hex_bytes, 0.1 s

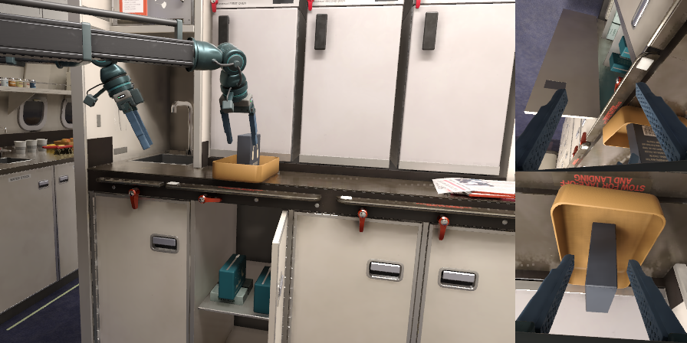R -40 93 1109, 13 86 49, -96 0 26, 62. L -285 103 1026, 42 91 7, -18 0 98, 80. Camera 628, 1 16 99, 100 -4 0

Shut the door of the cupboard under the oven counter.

88574B79D7EA7FE800479800800800800800800000
